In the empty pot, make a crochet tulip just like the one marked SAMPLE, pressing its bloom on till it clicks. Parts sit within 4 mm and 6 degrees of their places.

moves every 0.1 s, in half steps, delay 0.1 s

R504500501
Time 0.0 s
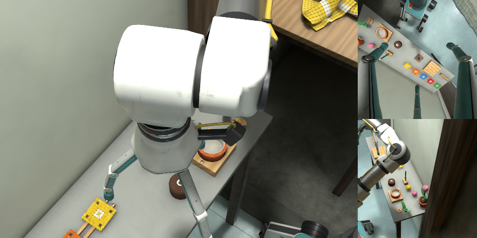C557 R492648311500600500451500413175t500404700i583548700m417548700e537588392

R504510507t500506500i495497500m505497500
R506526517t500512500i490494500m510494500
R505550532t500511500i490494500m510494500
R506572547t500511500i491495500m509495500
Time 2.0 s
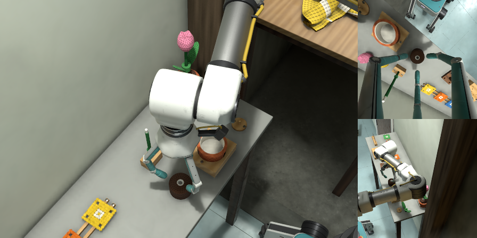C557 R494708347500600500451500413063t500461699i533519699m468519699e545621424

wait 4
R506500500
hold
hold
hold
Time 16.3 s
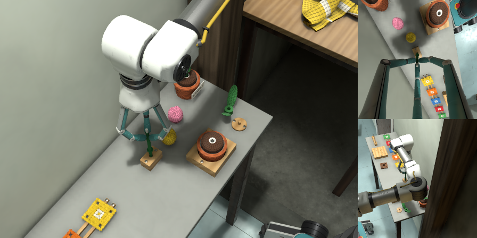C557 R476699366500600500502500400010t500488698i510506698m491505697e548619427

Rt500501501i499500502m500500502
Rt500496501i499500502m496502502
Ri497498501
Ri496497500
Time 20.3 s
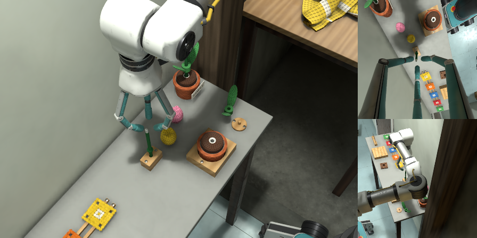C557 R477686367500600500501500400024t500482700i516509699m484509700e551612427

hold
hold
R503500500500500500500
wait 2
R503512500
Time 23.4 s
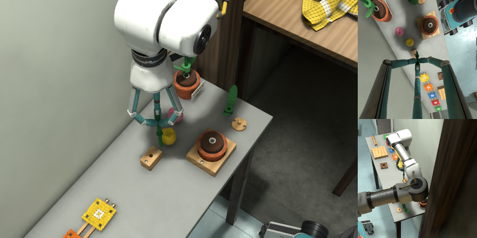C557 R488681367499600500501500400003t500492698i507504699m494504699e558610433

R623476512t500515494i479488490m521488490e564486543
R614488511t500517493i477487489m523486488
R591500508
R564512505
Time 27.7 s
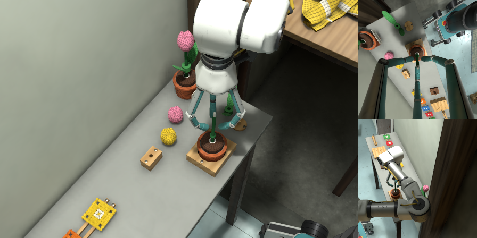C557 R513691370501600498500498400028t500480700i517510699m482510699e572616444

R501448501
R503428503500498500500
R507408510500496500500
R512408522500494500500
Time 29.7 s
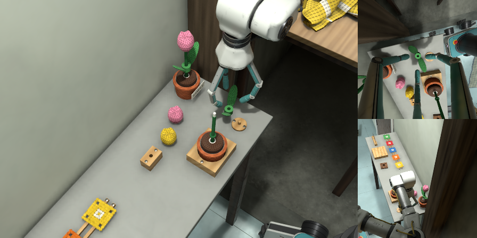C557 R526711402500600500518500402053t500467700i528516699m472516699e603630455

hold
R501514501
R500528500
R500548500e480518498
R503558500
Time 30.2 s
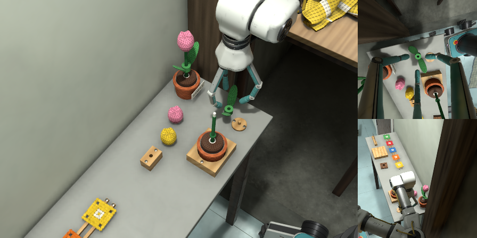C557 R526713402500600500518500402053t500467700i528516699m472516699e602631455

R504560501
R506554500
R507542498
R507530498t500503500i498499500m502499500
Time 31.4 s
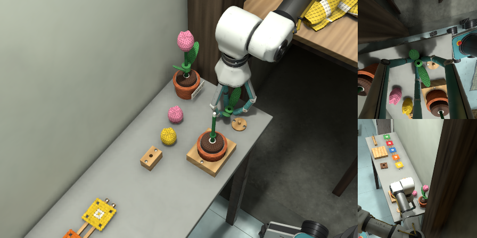C557 R526726402500600500518500402021t500485700i516510700m485509700e601637455

R504496501t500512496i482490494m515491494
R503482500t500509497i486492495m512494496
R503460500500502500500
R501438499499504499500i486491495m513495496
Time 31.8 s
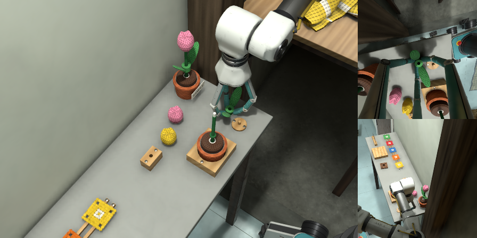C557 R526725402500600500518500402018t500487699i514509699m486507699e601637455

R496414499497506497500
R491392495496508496500m514494495e477444495
R478378485496510493500t500509497i485491494
R464376474496510493500i484491494m514494495
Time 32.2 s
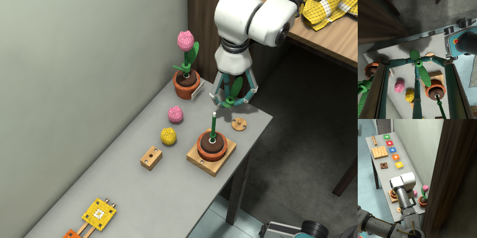C557 R525710401502600499514498401018t500487699i515509699m487508699e600628455

R449386461496508493500m515494495
R435400444496508493500i483490494
R431412427496508493500t500510497m516493494e388446458
R438420411496510493500i483490493
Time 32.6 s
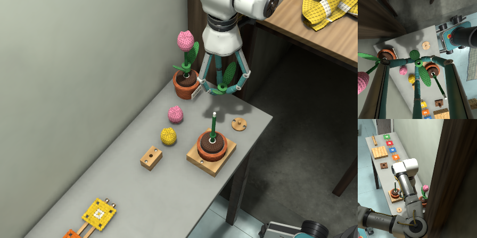C557 R516692394505600496509496400018t500487699i515509699m487508699e587619451

R453428407496510496500i482490493
R469438408496510496500
R482452420496508496500i481490493m517493494
R490472438494508495500t500511497
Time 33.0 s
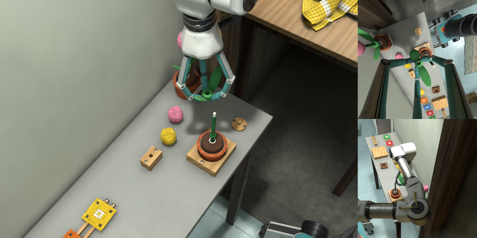C557 R509681381508600494504494400017t500487699i515509699m487508699e576613445

R494486459496506496500i480489492m518493493
R501496479i481489492
R503498491
hold
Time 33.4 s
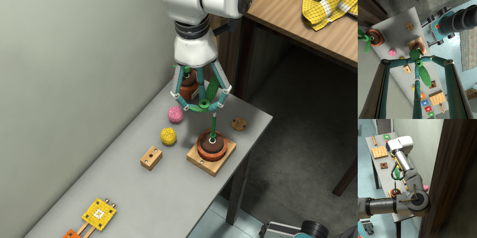C557 R507678372510599492500492400017t500488699i515509699m487508699e569610441

hold
hold
R511502500499502499500
R518504498499504499500
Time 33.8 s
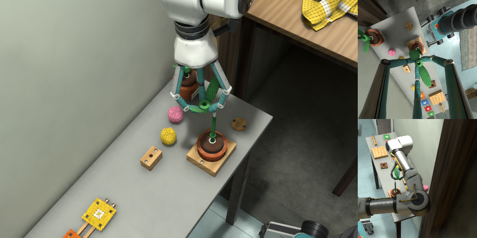C557 R507677372510599491500491400017t500488699i515509699m487508699e569610441

R527506498
R530506498499504499500i480490492m518494493
R527506498e501502501
R521506498e499498499
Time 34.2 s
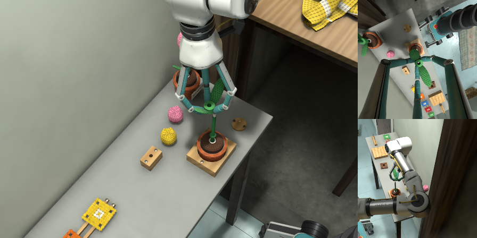C557 R511678371511599490497491400017t500488699i515509699m487508699e572611443

R516510498499502499500e493504496
R508514500
R506520500
R503524500500500500500
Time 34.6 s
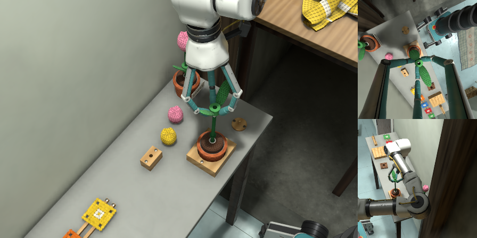C557 R513680371512599490496490401017t500488699i515509699m487508699e572611443

R503528500
R503534500
R503544500
R503554500
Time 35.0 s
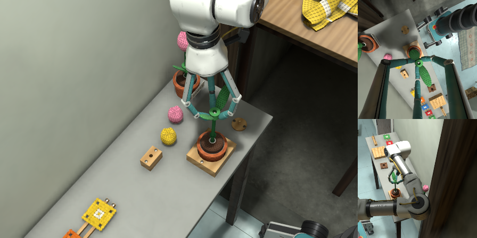C557 R513685371512599490496490401017t500488699i515509699m487508699e572614443

R503560500
R503562497
R503560500t501510497i479491492m518494494e484532496
R503556500e486526495
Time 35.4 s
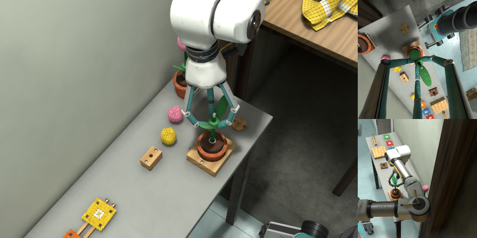C557 R512693371512599490496490401017t500488699i515509699m487508699e571618444

R503546500
R503536500
R504524498
R503516500
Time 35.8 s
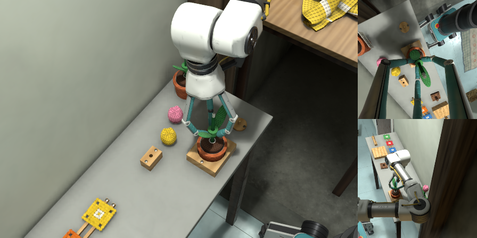C557 R512701370512599490496490401017t500488699i514510699m487509699e570622444

hold
hold
hold
R504504501t501507498i485492494m514495495
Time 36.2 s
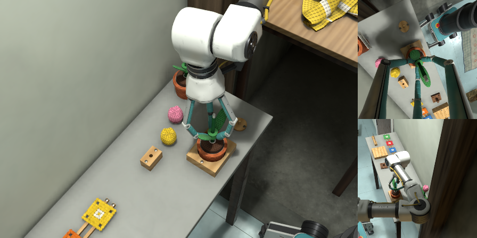C557 R512703370512599490496490401017t500488699i514510699m487509699e570623444

Rt500502499i495497498m505498498
Rt500499500i501500500m499500500
Rt500499500i501501500m499500500
Rt500498500i501501500m498501500
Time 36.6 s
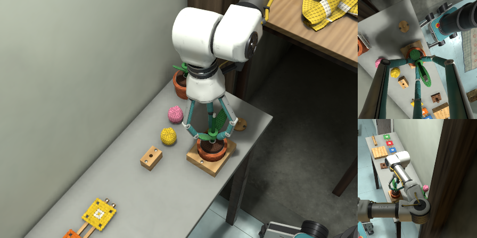C557 R513703370512599490496490401020t500487699i516510699m486510699e570623444

Rt500498500i501501500m498501500
Rt500493500i504502500m495502500
Rt500488500i509504500m491504500
Rt500485500i511505500m489506500
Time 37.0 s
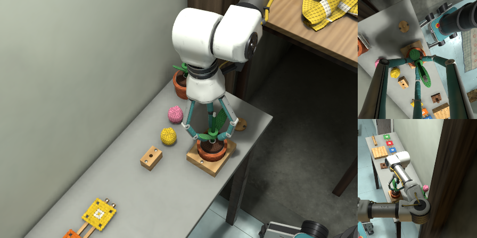C557 R513703371512599490496490401027t500483699i518512700m483511699e570623444

Ri507503500m492504500
hold
R501498501t500498500i501500500m498500500
R499486504m499500500
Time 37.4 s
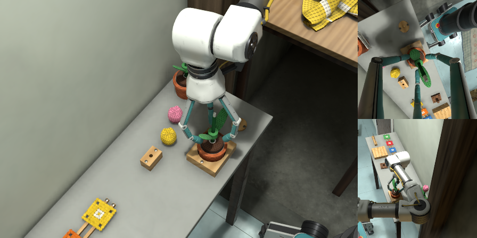C557 R513703370512599490496490401052t500468699i528516700m472516699e570623444

R495470506
R496448504
R499426504
R501402501
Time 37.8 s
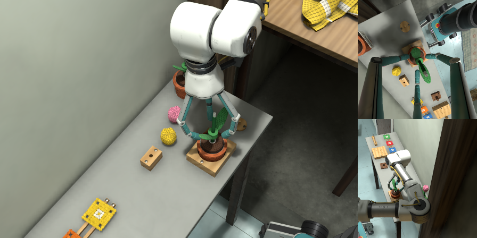C557 R512699371512599490496490401053t500467699i529516700m472516699e571621444

R501384501e495442487
R500374500503498500500e488432478
R491378497507494501500
R469400498508492500500
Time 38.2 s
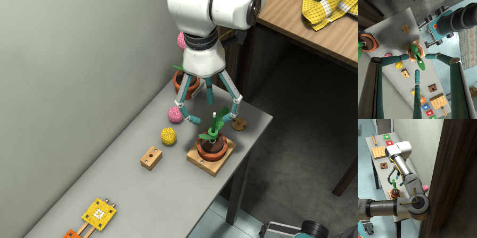C557 R511682371511599490496491401053t500467699i529516700m472516699e572612443

R445438500510492498500
R427498505510492498500
R421550511511492500500
R427588519510492501500e437540465
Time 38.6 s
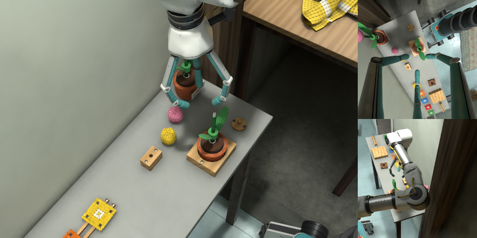C557 R502671372512599497501496400053t500467699i529516700m472516699e562606435

R440602532510492501500e450548475
R455608545510492504500
R469610559510492504500
R482608571510492504500
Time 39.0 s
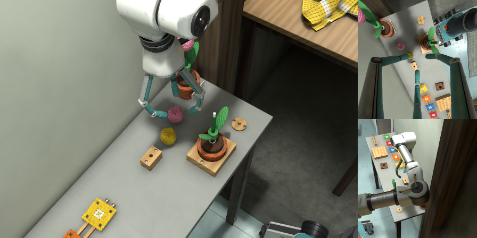C557 R492685376513599502505501400053t500467699i529516700m472516699e558612433

R494602577510492501500
R502592571510490501500
R503580561510490501500
R504564542511492502500e493530499
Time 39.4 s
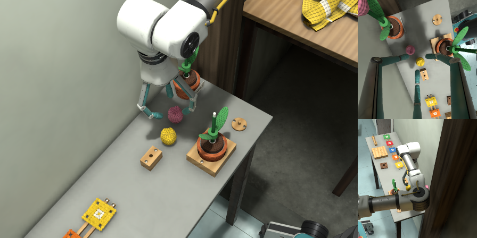C557 R490703390512599508511507401053t500467699i529516700m472516699e559622437

R504548528509492503500e487520493
R503528514507494501500
hold
hold
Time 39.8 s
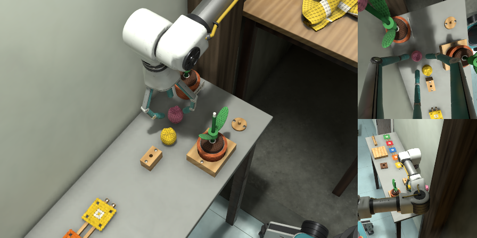C557 R490710395511599513515512402053t500467699i529516700m472516699e559624437

hold
R504510501
R507522504
R509536505499500501500
